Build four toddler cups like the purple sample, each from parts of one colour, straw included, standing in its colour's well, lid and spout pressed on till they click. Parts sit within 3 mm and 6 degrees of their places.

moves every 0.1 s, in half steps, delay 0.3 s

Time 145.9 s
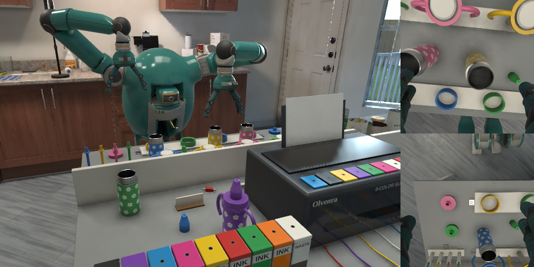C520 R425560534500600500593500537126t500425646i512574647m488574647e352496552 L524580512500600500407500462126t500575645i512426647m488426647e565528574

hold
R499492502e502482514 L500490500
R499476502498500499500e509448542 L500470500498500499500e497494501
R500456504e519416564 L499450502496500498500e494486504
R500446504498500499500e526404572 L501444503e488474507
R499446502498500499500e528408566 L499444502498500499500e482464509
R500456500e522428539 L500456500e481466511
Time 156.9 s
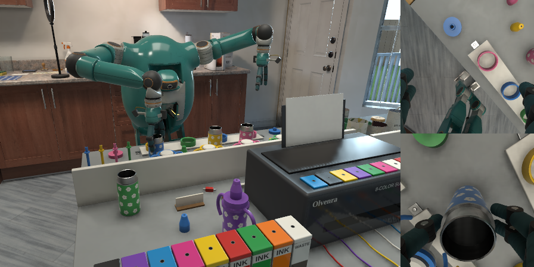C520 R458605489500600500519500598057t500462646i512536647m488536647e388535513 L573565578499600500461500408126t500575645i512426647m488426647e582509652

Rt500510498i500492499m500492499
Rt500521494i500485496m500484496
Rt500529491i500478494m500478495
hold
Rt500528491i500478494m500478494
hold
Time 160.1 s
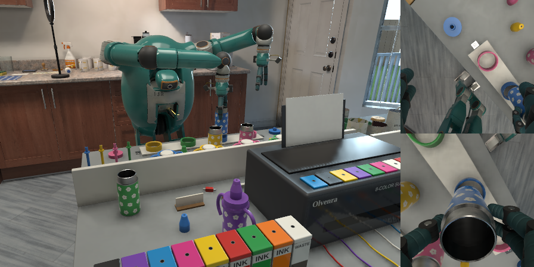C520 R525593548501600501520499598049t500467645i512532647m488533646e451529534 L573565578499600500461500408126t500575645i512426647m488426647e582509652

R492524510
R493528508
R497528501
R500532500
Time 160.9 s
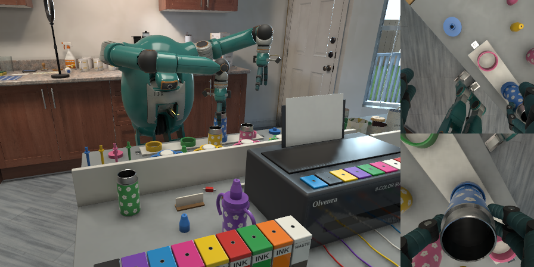C520 R524600549501600501520499598049t500467645i512532647m488533646e451534533 L573565578499600500461500408126t500575645i512426647m488426647e582509652

hold
R500502500t500521494i500483496m500483496
Rt500507499i500494499m500494499
R500500500t500499500i500501500m500501500
R500496500t500498500i500502500m500502500
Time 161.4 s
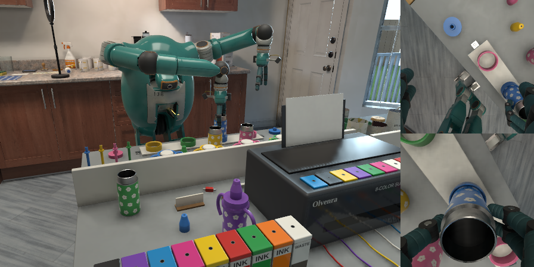C520 R524602550501600501520499598049t500466645i512532646m488533646e451535534 L573565578499600500461500408126t500575645i512426647m488426647e582509652

R500476500t500497500i500503500m500503500
R500452500t500497500i500504500m500504500
R500430500t500489500i500511500m500510500
R498422499t500491500
R500430500i500507500
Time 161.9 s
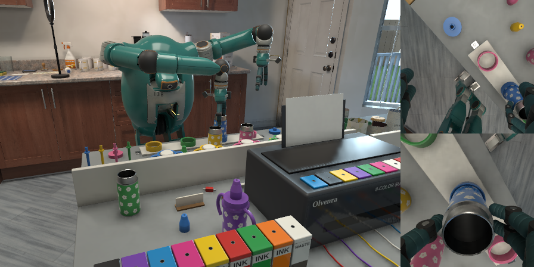C520 R524599550501600501520499598055t500463645i512535647m488536646e451534533 L573565577499600500461500408126t500575645i512426647m488426647e582509652

R499448502
R500474500
R500492500
R500500500
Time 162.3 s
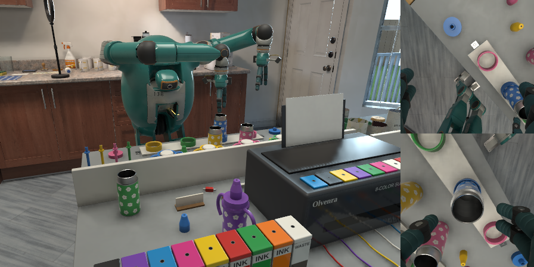C520 R524583550502600501520499598073t500454645i512545647m488544646e450525533 L573565578499600500461500408126t500575645i512426647m488426647e582509652

hold
B501500500
B509496497
B523490491
B536484486
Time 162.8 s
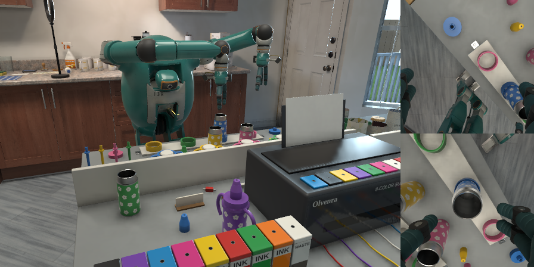C520 R524581550501600501520499598073t500454645i512545647m488545646e450523533 L573565578499600500461500408126t500575645i512426647m488426647e582509652

B541482484
B537483486
B524489491
B509496496
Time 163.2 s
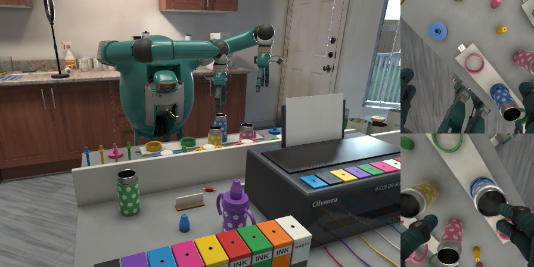C520 R522581539501600500522499598074t500454645i512545647m488545646e448523524 L572565566499600500459499409126t500575645i512426647m488426647e583509639

hold
hold
hold
hold
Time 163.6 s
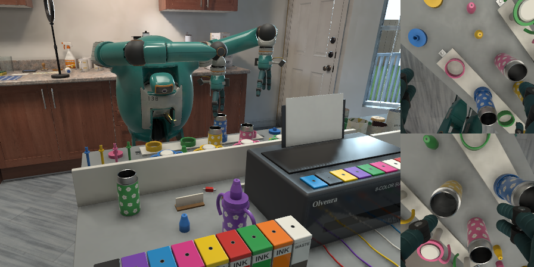C520 R518581523502600501525498597074t500454645i512545647m488545646e444523511 L569565548500600501456500410126t500575645i512426647m488426647e582509622

hold
hold
hold
hold
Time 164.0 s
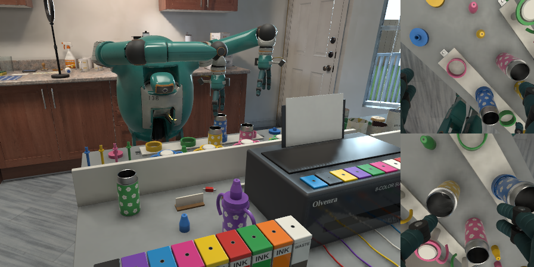C520 R518581524501600501525499597074t500454645i512545647m488545646e444523512 L569565549499600500457500410126t500575645i512426647m488426647e583509623

hold
R496510486500492500500
R493518472499484502500
R491528459499478502500
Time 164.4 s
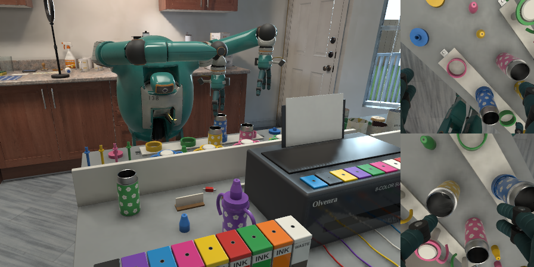C520 R519581524501600501525499597074t500454645i512545647m488545646e444523512 L569565550499600500457500410126t500575645i512426647m488426647e582509623

R488532454499476502500
R491528459500478500500
R493520470500484500500
R495510484498490499500
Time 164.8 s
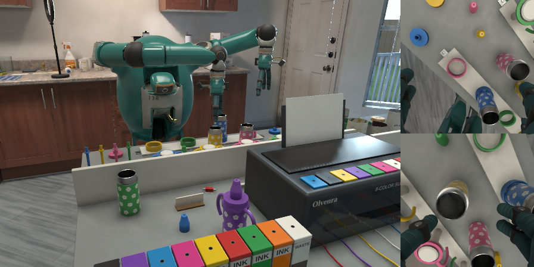C520 R517586518500600501512499599074t500454645i512545647m488545646e443525511 L569565550499600500457500410126t500575645i512426647m488426647e582509623

R498504495
hold
hold
R501520503
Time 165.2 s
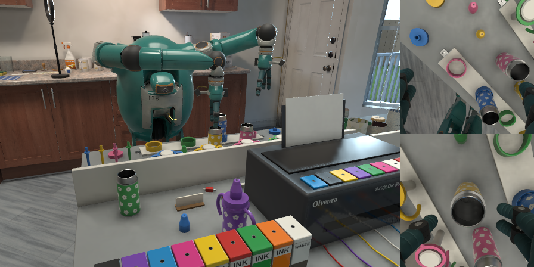C520 R515590512500600500502500600074t500454645i512545647m488545646e441528509 L569565550499600500457500410126t500575645i512426647m488426647e582509623

R501540503
R501550503
R502548501
R502546501
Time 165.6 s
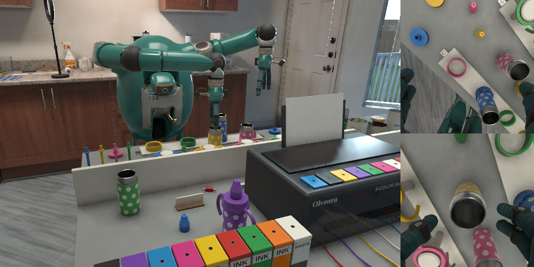C520 R515593513500600500502500600074t500454645i512545647m488545646e441529509 L569565550499600500457500410126t500575645i512426647m488426647e582509623

R500536500
R500520500
R500506500
hold
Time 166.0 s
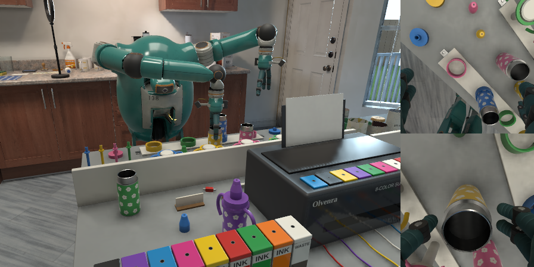C520 R516603513500600500502500600074t500454645i512545647m488545646e441535510 L569565550499600500457500410126t500575645i512426647m488426647e582509623

hold
Rt500506500i500495500m500495500
hold
Ri500495500m500495500
Rt500505500i500495500m500495500
Rt500505500i500495500m500495500
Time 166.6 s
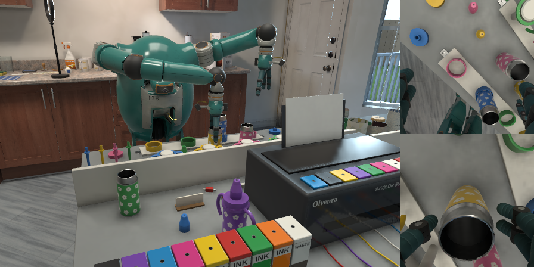C520 R516604513501600500502500600072t500455645i512544647m488544646e441536510 L569565550499600500457500410126t500575645i512426647m488426647e582509623

Rt500505500i500495500m500495500
Rt500505500i500495500m500495500
Rt500499500i500495500m500495500
Rt500499500i500495500m500495500
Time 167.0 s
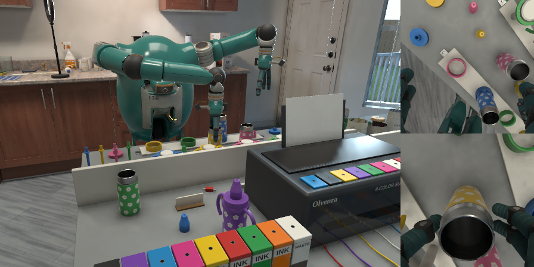C520 R516604513501600500502500600059t500462645i512538647m488538646e441536510 L569565550499600500457500410126t500575645i512426647m488426647e582509623

Rt500506499i500496499m500497499
Rt500518496i500490498m500491498
Rt500528492i500483496m500484496
Rt500529491i500480495m500480495
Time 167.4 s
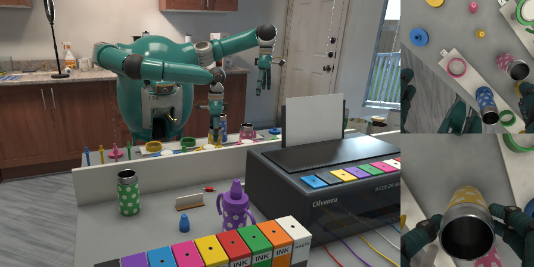C520 R516604513501600500502500600054t500463645i512534647m488534647e441536510 L569565550499600500457500410126t500575645i512426647m488426647e582509623

R500500500i500478495m500479495
hold
hold
R496472501i500478494
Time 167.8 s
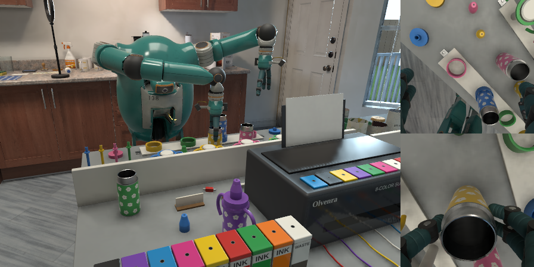C520 R516604513501600500502500600050t500466645i512533646m488533646e441536510 L569565550499600500457500410126t500575645i512426647m488426647e582509623

R489446502
R465432505
R437438512
R413454513
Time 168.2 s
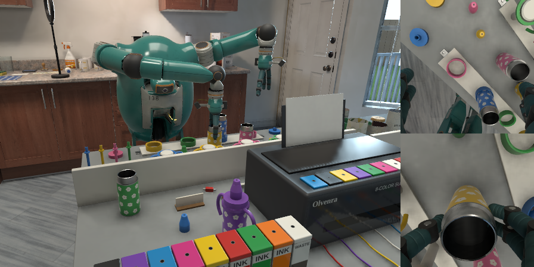C520 R515600513501600500502500600049t500467645i512533647m488533646e441535509 L569565550499600500457500410126t500575645i512426647m488426647e582509623

R402476515
R397488518
R397488518
R397490518
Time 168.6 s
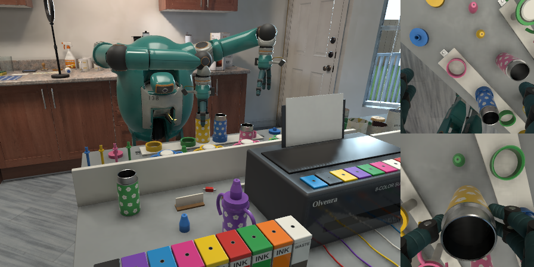C520 R500589515501600500502500600049t500467645i512533646m488533646e429527502 L569565550499600500457500410126t500575645i512426647m488426647e582509623

R395490517504500501500
R395490517
R397492518
R401504517
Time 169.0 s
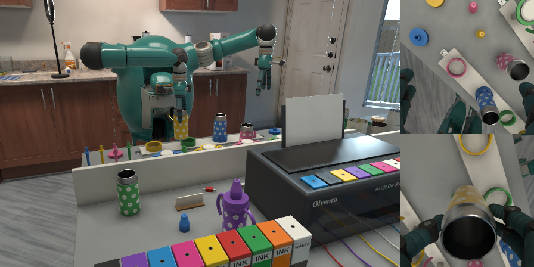C520 R481587519501600500502500600049t500467645i512533646m488533646e409525496 L569565550499600500457500410126t500575645i512426647m488426647e582509623

R412520517
R444538510
R475546504
R495530502
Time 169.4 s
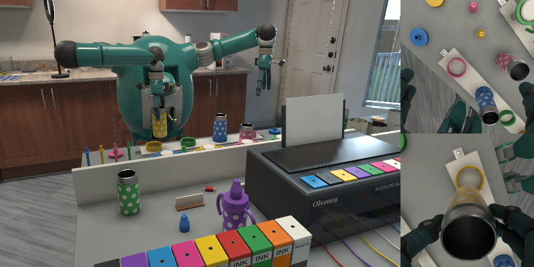C520 R456586523501600501502499600049t500467645i512533646m488533646e389524494 L569565550499600500457500410126t500575645i512426647m488426647e582509623

hold
R500500500
hold
hold
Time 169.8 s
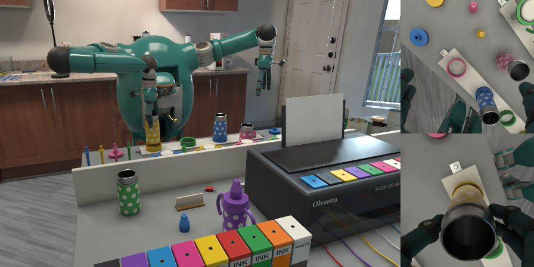C520 R451594524501600501502499600049t500467645i512533646m488533646e382529495 L569565550499600500457500410126t500575645i512426647m488426647e582509623

hold
R504510499
R504520499
R502526501
R500526500
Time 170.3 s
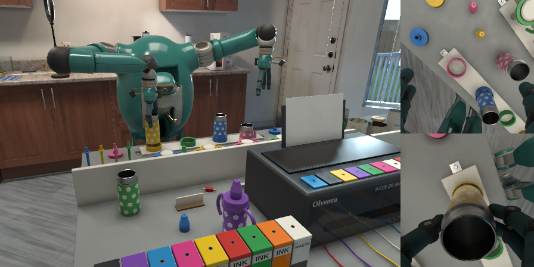C520 R450594524501600501502499600049t500467645i512533646m488533646e382529495 L569565550499600500457500410126t500575645i512426647m488426647e582509623

R500526500
R502524501
hold
R500504500
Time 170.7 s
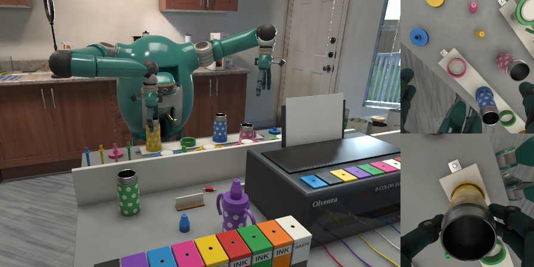C520 R451599524500600501502499600049t500467645i512533646m488533646e383532495 L569565550499600500457500410126t500575645i512426647m488426647e582509623

hold
hold
Rt500514497i500489498m500489498 L496506492t500492500i500509500m500509500
R500500500t500501500i500499500m500499500 L490512486t500488500i500512500m500512500
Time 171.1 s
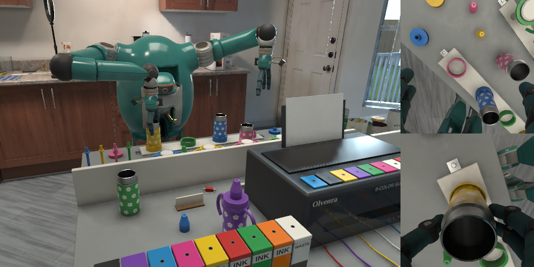C520 R451602524500600501502499600049t500467645i512533646m488533646e383534495 L569565550499600500457500410126t500575645i512426647m488426647e582509623

Rt500499500i500501500m500501500 L484518478500498500500t500489500i500511500m500511500
R500496500t500498500i500503500m500503500 L482522473t500491499i500511499m500511499
R500478500t500497500i500503500m500504500 L479528468500496500500t500493500i500511500m500511500
R500454500t500492500i500508500m500508500 L477530467t500494500i500511500m500511500
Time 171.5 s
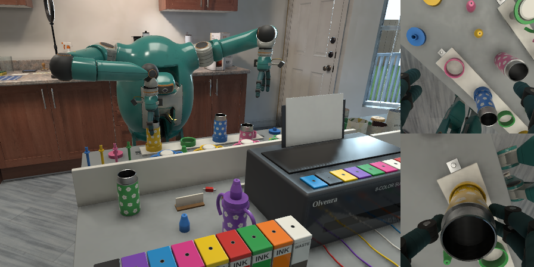C520 R451602524500600501502499600052t500465645i512534646m488534646e383534495 L568567548499600500457500410113t500566646i512436647m488436647e583510621

R500432500t500490500i500509500m500509500 L478530465t500494500i500511500m500511500
R500418500i500507500e497442503 L476530464500498500500t500493500i500505500m500505500
R500412500 L476532464498496499500t500493500i500505500m500505500
R498416499 L476532464498496499500t500492500
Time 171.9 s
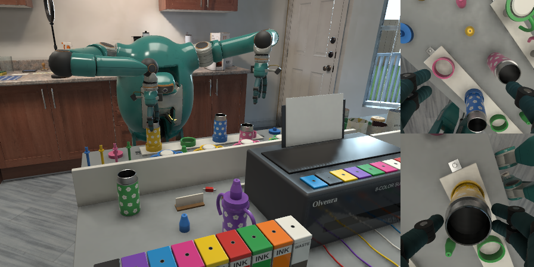C520 R451595524501600501502499600063t500460645i512540647m488540646e382531495 L563573541499600501459500409092t500557646i512448647m488448647e584514613

R498432499t500500501 L476530464i500509500m500509500
R500450500 L476530464500498500500t500501500i500501500m500501500
R500474500 L476530464500496500500t500500499i500501500m500501500
L476530464t500498500i500497500m500497500
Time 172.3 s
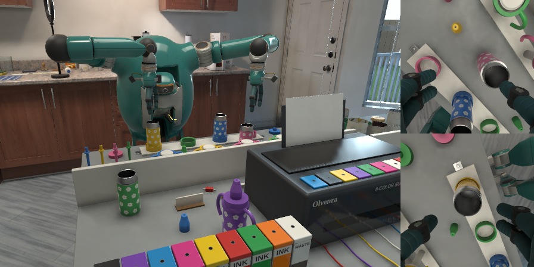C520 R451577524501600501502499600073t500454645i512544647m488545646e381519496 L558580533500600500461500408078t500549646i512454647m488454647e585519604

L479526470500498500500t500497500
L481522475500498500500
L486518480498498499500
R502500501 L490514486
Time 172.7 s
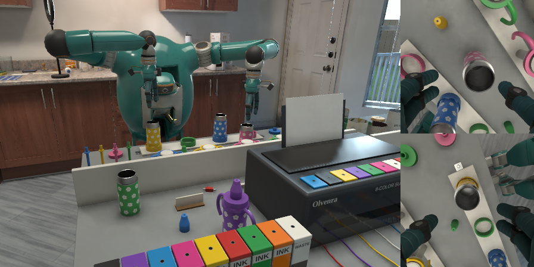C520 R451572524501600501501499600073t500454646i512545647m488545646e381515496 L553585526500600500463500407075t500548645i512456647m488456647e584524594

L496506492
R500500500
hold
L500500500
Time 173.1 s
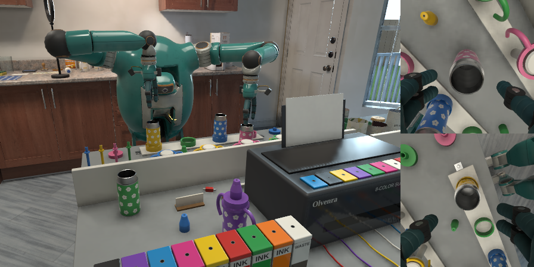C520 R451572524501600501502499600073t500454646i512545647m488545646e381515496 L550590521500600500464500407074t500546646i512455647m488455647e583527589

L500504500
L497520501
L497538503
L497548503
L499550502
